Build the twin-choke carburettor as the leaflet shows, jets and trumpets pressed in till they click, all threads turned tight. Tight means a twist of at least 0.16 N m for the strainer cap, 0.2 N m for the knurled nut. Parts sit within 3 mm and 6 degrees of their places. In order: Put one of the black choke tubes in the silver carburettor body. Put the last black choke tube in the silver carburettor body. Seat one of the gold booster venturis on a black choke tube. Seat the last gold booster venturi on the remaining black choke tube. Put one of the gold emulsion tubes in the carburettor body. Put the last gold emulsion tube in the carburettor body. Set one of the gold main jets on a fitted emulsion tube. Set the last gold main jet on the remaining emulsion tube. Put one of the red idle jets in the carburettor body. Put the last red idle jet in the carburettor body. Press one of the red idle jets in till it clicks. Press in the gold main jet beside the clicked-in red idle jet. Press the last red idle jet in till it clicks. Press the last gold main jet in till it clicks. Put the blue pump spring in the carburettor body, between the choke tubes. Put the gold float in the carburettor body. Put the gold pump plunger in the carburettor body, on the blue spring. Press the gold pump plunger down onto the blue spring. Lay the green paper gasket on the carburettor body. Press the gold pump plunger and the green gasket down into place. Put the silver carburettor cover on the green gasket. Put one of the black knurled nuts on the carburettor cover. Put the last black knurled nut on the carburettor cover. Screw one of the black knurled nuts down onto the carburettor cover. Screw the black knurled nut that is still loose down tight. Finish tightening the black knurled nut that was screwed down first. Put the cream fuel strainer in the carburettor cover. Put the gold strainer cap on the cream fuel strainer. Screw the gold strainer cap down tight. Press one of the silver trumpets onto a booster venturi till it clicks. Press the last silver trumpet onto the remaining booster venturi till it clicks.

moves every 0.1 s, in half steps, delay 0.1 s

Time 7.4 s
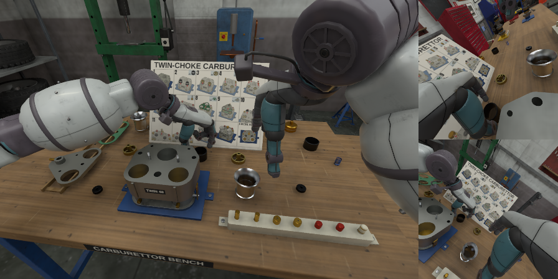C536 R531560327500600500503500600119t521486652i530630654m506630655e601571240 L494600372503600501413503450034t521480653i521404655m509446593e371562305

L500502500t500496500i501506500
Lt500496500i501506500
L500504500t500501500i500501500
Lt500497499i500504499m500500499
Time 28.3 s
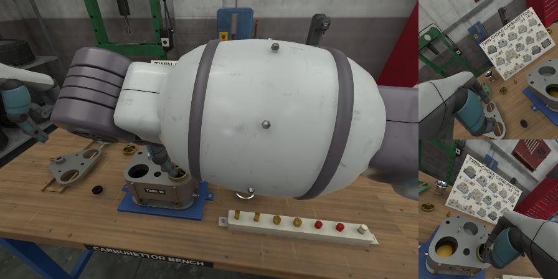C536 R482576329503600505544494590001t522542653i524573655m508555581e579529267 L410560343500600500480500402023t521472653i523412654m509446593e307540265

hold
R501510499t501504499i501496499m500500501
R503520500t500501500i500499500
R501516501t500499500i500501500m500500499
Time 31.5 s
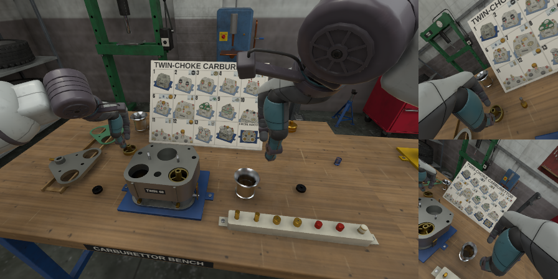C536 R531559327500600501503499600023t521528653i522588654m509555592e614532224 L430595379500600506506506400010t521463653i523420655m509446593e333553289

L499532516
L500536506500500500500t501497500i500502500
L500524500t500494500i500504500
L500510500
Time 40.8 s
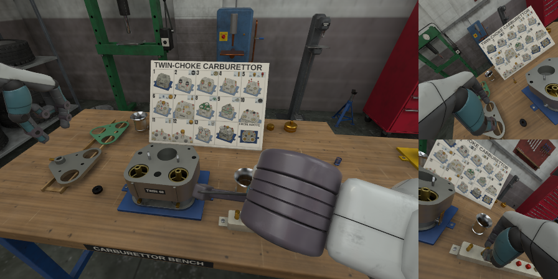C536 R528592311502600506536493593000t521545653i525571655m509554584e616544220 L411560342499600499480499402023t521472654i523412655m508446593e307538265

R492426503500492500500i501489496m500500496
R484444509500492500500
R463458521499490499500
R437458535500490500500m500501498e464474567
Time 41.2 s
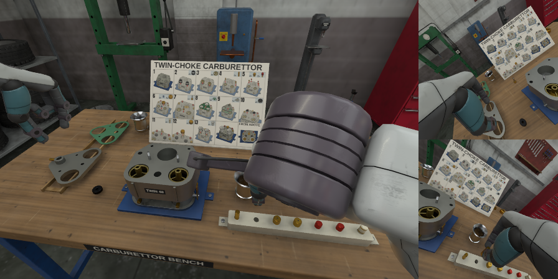C536 R526579312502600507530493595000t521545653i524571655m509554580e615538221 L411560342499600499480499402023t521472654i523412655m508446593e307538265

R416454543500488500500e451470585
R404452548500486500500e443468591
R397454550500486500500e435472594
R395460551500486500500e430472590
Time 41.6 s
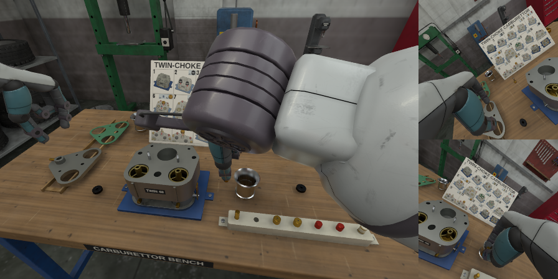C536 R508569322501600506521494598000t521545653i524571655m509555579e606532238 L410560342499600499480499402023t521472654i523412655m508446593e307538265

R395468551501484501500e424478585
R394476553501484501500e424484579
R391486553501486501500e421490577
R390490554501486501500e416490573
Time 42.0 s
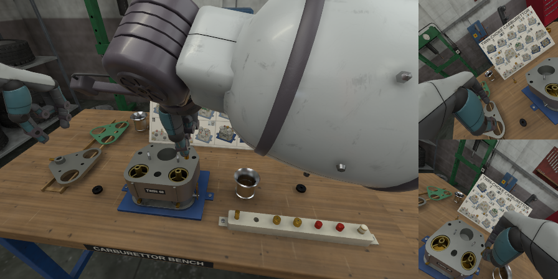C536 R485563333501600506511494599000t521545653i524571655m509555579e590527256 L411560342499600499480499402023t521472654i523412655m508446593e307538265

R391496553503484500500e417492566
R394500553503486500500e416500561
R408508546501486501500e425508551
R430520537501488501500e444510536
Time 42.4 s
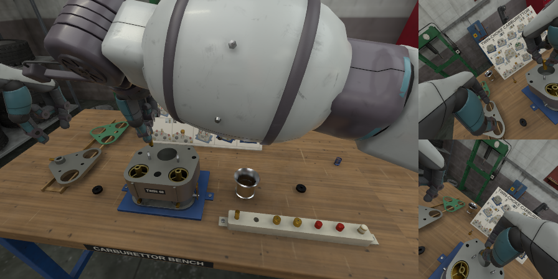C536 R462562344500600506500494600000t521545653i524571655m509555579e572526271 L410560342499600499480499402023t521472654i523412655m508446593e307538265

R456536522501490501500e471520520
R479544511503492503500e493526507
R496536504503494503500
R501518501
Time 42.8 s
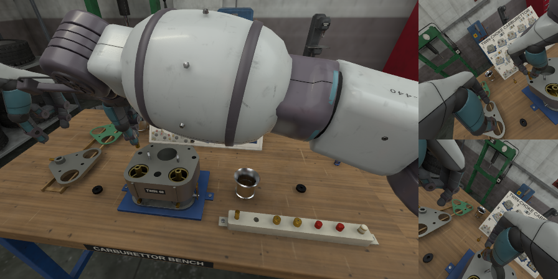C536 R454569349500600506493494600000t521545653i524571655m509555579e564529277 L410560342499600499480499402023t521472654i523412655m508446593e307538265

hold
hold
R500506500
R501512499500500503500
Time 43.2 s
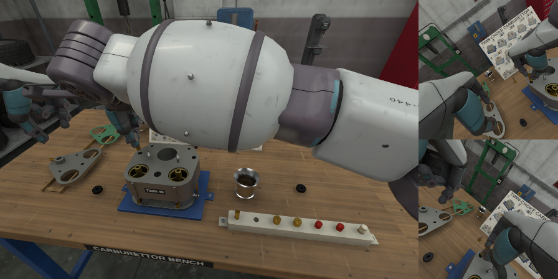C536 R454570349499600507492493599000t521545653i524571655m509555579e564530277 L410560342499600499480499402023t521472654i523412655m508446593e307538265

R501514499
R501512501
R500512500
R500510500
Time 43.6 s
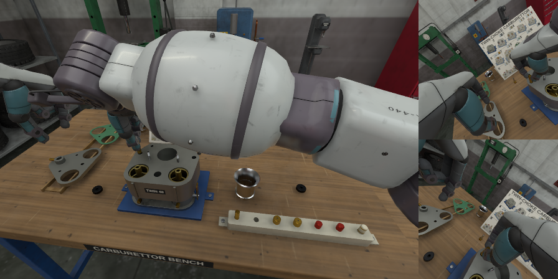C536 R454573349498600507492493599000t521545653i524571655m509555579e565532277 L411560342499600499480499402023t521472654i523412655m508446593e307538265

R500506500t503511496m500501500
hold
hold
hold
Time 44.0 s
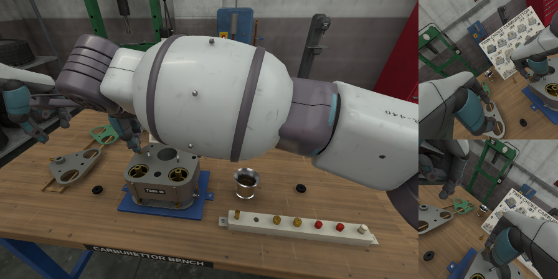C536 R454574349498600507492493599000t522545653i524571655m509556579e565533277 L411560342499600499480499402023t521472654i523412655m508446593e307538265

R500514500t502509498i501492498
R501524501t501503499i501497499
R501520501t500499500i500501500
hold
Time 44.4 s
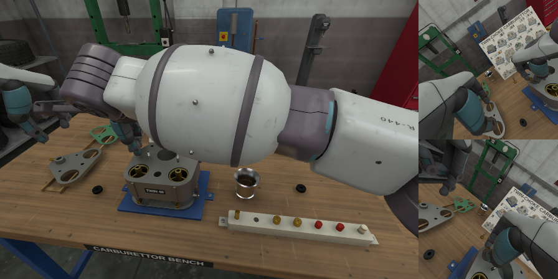C536 R454577349498600507492493599000t522545653i524572655m509556579e565535277 L411560342499600499480499402023t521472654i523412655m508446593e307538265

Rt500499500i500501500
Ri500501500
Rt500497500i499503500
Rt500495500i499505500m500498503
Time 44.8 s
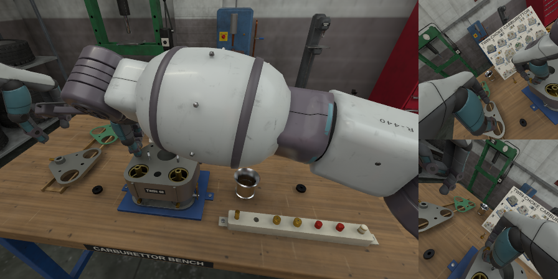C536 R454578349498600507492493599001t521543653i524573655m509556579e565535277 L411560342499600499480499402023t521472654i523412655m508446593e307538265

Rm500499504
Rm500499509
Rm500501506
Rm500500504
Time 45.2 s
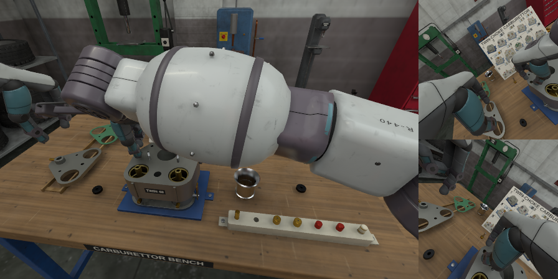C536 R454578349498600507492493599007t521538653i523578655m509555585e565535277 L411560342499600499480499402023t521472654i523412655m508446593e307538265

Rm500500503
Rm500500503
hold
Rm500500503
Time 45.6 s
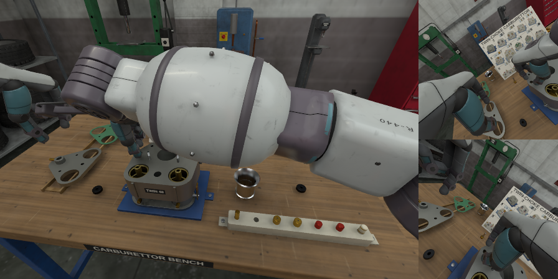C536 R454578349498600507492493599008t521538653i523578655m509555590e565535277 L411560342499600499480499402023t521472654i523412655m508446593e307538265

R500488500500502500500
R500466500e493478502
R505452497500504500500m500500502e500468497
R516454488500508500500e507470493
R541466475500510500500e529480480
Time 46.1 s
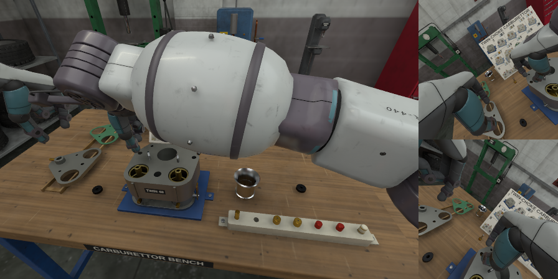C536 R455572349498600507494493600008t521538653i523578655m509555592e565532277 L411560342499600499480499402023t521472654i523412655m508446593e307538265

R570484458499510499500e557488463
R592496445499512499500e575494449
R601500438499514499500e583502440
R605500436500514500500e585506431
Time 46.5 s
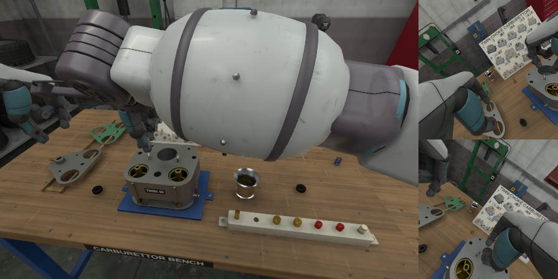C536 R467568341499600507502493600008t521538653i523578655m509555593e576529269 L410560342500600499480499402023t521472654i523412655m508446593e307538265

R605504436499514499500e585506426
R600510439499514499500e577508426
R589518445499514499500e568510430
R583534449497514497500e559516434
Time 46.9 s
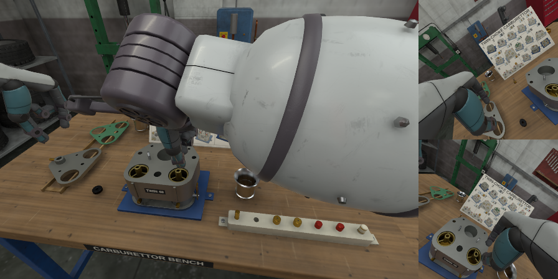C536 R489568327499600508512492599008t521538653i523578655m509555593e593530254 L411560342500600499480499402023t521472654i523412655m508446593e307538265

R583550449497514497500e557524430
R582566450499514499500e555532426
R577572453499512499500
R562568461499512499500
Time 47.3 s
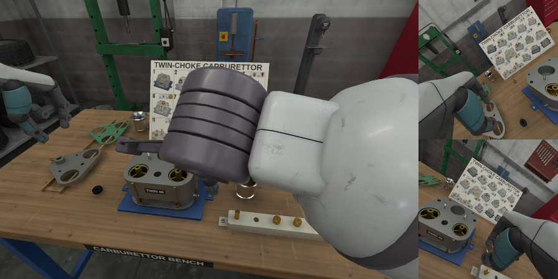C536 R507578316501600508522492597008t521538653i523578655m509555593e606535238 L410560342500600499480499402023t521472654i523412655m508446593e307538265

R541556475499510499500
R521536489
R507516495
hold
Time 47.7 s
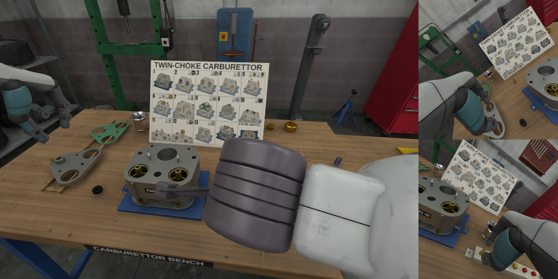C536 R516589310502600507529493596008t521538653i523578655m509555593e612542229 L411560342499600499480499402023t521472654i523412655m508446593e307538265

hold
hold
R503510511499500501500
R505522521
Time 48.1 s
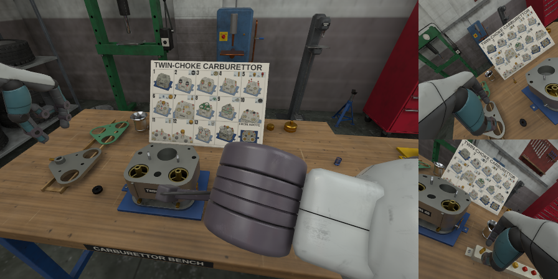C536 R517590310502600507528493596008t521538653i523578655m509555593e612542229 L411560342499600499480499402023t521472654i523412655m508446593e307538265

R504532517
R502532507t500501500i500498500
R500522500t500504500i501494500e500504500
R500510497
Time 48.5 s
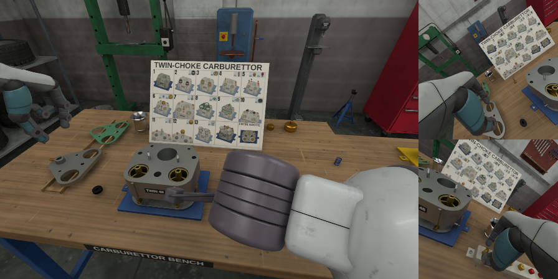C536 R517596313501600506529494596007t521539653i523577655m509555593e611545229 L411560342499600499480499402023t521472654i523412655m508446593e307538265

Rt500504500i501494500
R500502500t500504500i501494500
Ri501494500
Rt500501500i500497499
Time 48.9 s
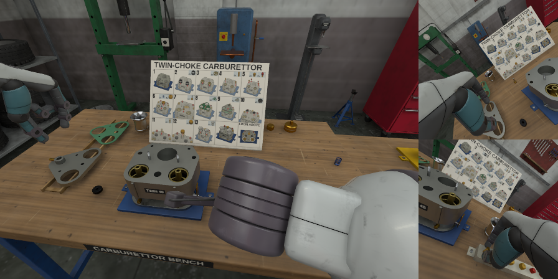C536 R517597313501600506529493596000t522543653i524571656m509555593e612545229 L411560342499600499480499402023t521472654i523412655m508446593e307538265

R500502500t501505498i501494497m500500497
Rt501510497i501490496m500499496
Rt501512496i502489496
Rm500500496
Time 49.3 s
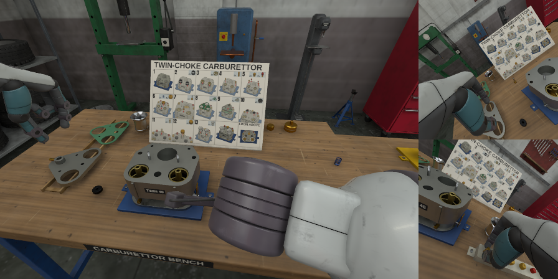C536 R517597313501600506529494596000t521543653i524569655m509554590e612545229 L411560342499600499480499402023t521472654i523412655m508446593e307538265

R500496500m500500496
R500478500i502489496m500500496
R500454500m500500496
R499430501500498500500
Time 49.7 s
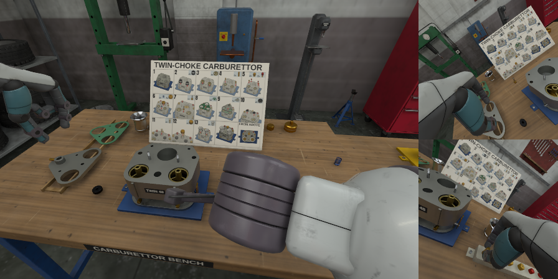C536 R517594313501600506529493596000t521544653i525569655m509554586e612544229 L411560342499600499480499402023t521472654i523412655m508446593e307538265

R496418504500496500500m500500496e497460503
R485420516500494500500e487456518
R472430534500494500500t502511497m500500496
R455440556499492499500
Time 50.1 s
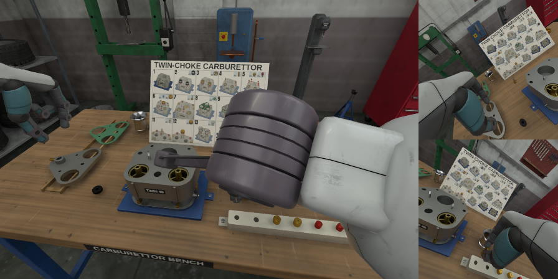C536 R515578315501600507526493596000t521544653i525569655m509554581e611537230 L411560342499600499480499402023t521472654i523412655m508446593e307538265

R442448571500492500500
R432450579500492500500m500502499e441468578
R432454579501492499500
R438460573503492500500
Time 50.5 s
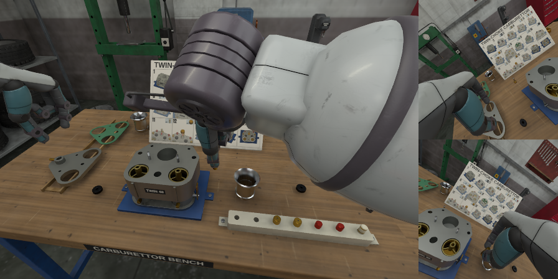C536 R503567330501600506520494598000t521544653i525569655m509555579e601531245 L411560343499600499480499402023t521472654i523412655m508446593e307538265

R444476566503494500500
R460502550501494501500
R472524534501494501500
R487540518e495518509
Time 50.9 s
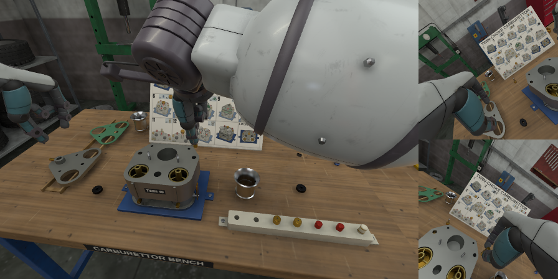C536 R492564343501600506515494599000t521544653i525569655m509556579e589528257 L410560342499600499480499402023t521472654i523412655m508446593e307538265

R495540506503496500500e503514500
R500526500
R500508500
hold
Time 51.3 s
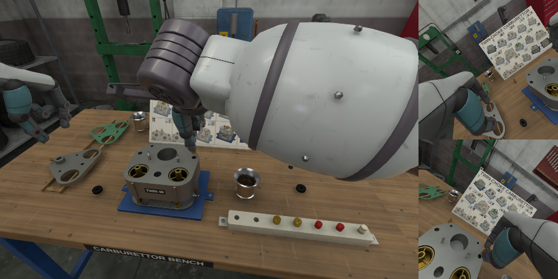C536 R491570344501600507513493599000t521544653i525569655m509556579e589531259 L411560342499600499480499402023t521472654i523412655m508446593e307538265

hold
R501508501497500500500
R501516501494500500500
R500518500496500502500t503511497
R500514500
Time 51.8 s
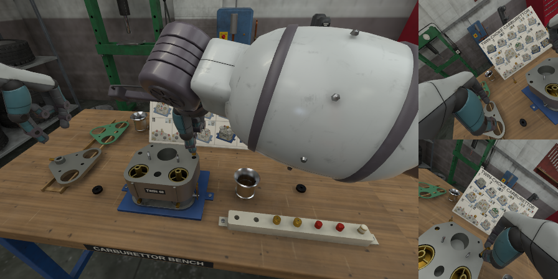C536 R491572344501600505513495599000t521544653i525569655m509556579e588532259 L411560342499600499480499402023t521472654i523412655m508446593e307538265

R501510501
R500508500
hold
R500502500
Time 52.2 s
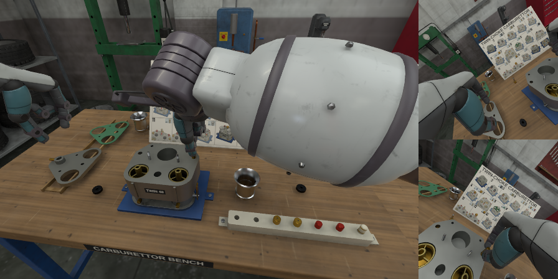C536 R491574344500600505513495599000t522544653i525569655m509556579e589534259 L411560342499600499480499402023t521472654i523412655m508446593e307538265

hold
hold
R500512500t501506499i500495499
R500522500499500499500t499500500i500499500
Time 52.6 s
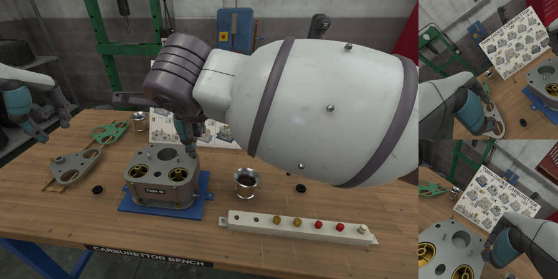C536 R491575344500600505513495599000t522544653i525569655m509556579e589534259 L411560342499600499480499402023t521472654i523412655m508446593e307538265

R500520500t500499500i500501500
hold
Rt500499499i500501499
hold
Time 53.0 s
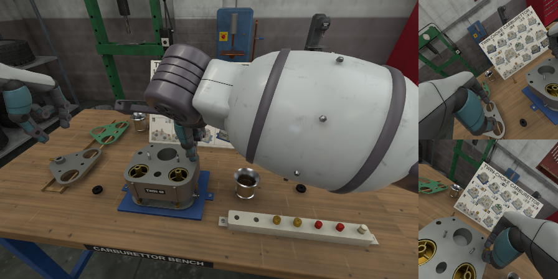C536 R491578345501600504513496599001t522542653i525571655m509556579e589536259 L411560342499600499480499402023t521472654i523412655m508446593e307538265

Rt501495500i500505500m500500501
Rt500495500i499507500m500499506
Rt500496501m500500507
Rt500499500m500500507
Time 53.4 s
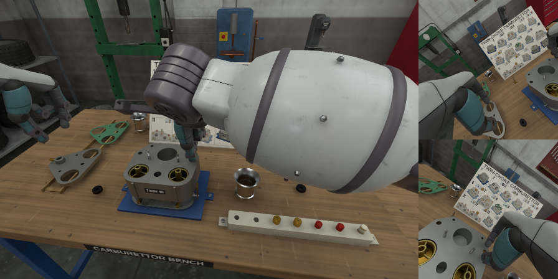C536 R491578344501600504513496599007t522538653i525575655m509556580e589536259 L411560342499600499480499402023t521472654i523412655m508446593e307538265

Ri499501500m500500505
hold
Rt499501500m499500503
Rm499500503
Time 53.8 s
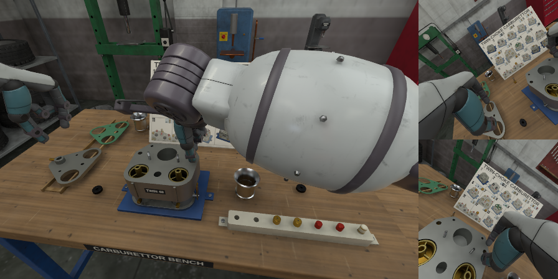C536 R491578344501600504513496599009t522537653i524578655m509555588e589536259 L411560342499600499480499402023t521472654i523412655m508446593e307538265

Rt500498500i500502500
R500480500500502500500m500500502
R501458499500504500500m500499502e497474500
R508448494500506500500e501470496
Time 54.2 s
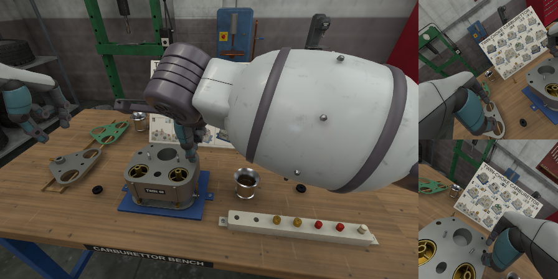C536 R491577344501600504513496599010t522536653i524580655m508555591e588535259 L411560342499600499480499402023t521472654i523412655m508446593e307538265

R516456485500508500500e506472490
R537478471501510499500
R557500457501510499500
R575520443500512500500
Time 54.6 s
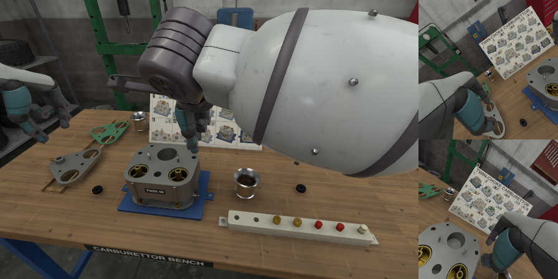C536 R495568341501600505519495598011t522536653i524580655m508555593e591530257 L410560342500600499480499402023t521472654i523412655m508446593e307538265

R585532434500514500500e568518424
R589538430500514500500e569518414
R589538430500514500500e564520410
R588542431500516500500e556520410
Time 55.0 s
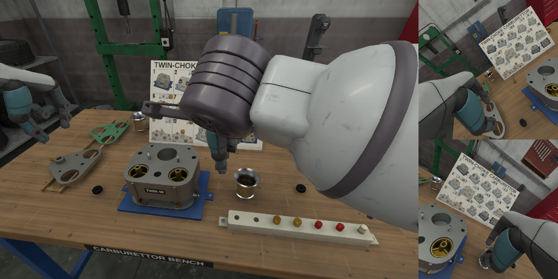C536 R512574328501600506528494596011t522536653i524580655m508555593e604534241 L411560342500600499480499402023t521472654i523412655m508446593e307538265

R587546433500516500500
R580546437499514499500
R571548445499512499500
R553544459499510499500
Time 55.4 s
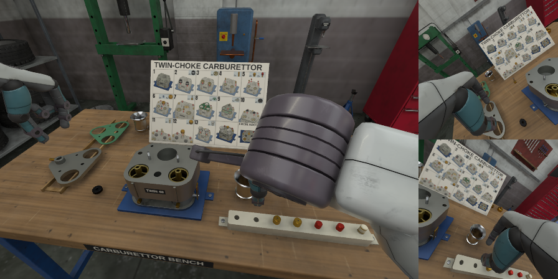C536 R530583314502600506538493592011t522536653i524580655m508555593e615539221 L411560342500600499480499402023t521472654i523412655m508446593e307538265

R534540474500508500500
R516526488
hold
hold
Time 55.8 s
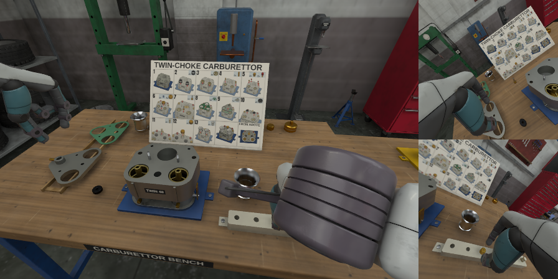C536 R539591307502600506543493590011t522536653i524580655m508555593e619543211 L411560342499600499480499402023t521472654i523412655m508446593e307538265

hold
R503510511497502500500
R507522519e494500513
R505532515e495504509
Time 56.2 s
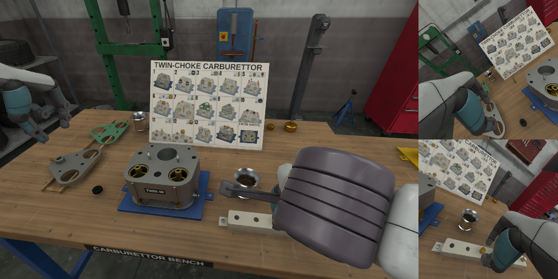C536 R539592308502600506544494590011t522536653i524580655m508555593e619543212 L411560342499600499480499402023t521472654i523412655m508446593e307538265

R502532507t500501500e500508503
R500524500t500504500i500496500
R500510500
R500500500
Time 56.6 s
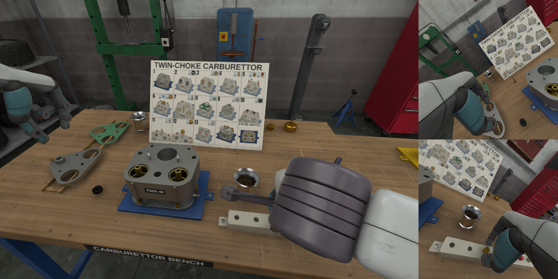C536 R540598310502600505544495590010t522537653i524580655m508555593e619545213 L411560342499600499480499402023t521472654i523412655m508446593e307539265

Rt499503500i500496500
R500502500i500496500
Rt500503500
Rt500499500i500499500
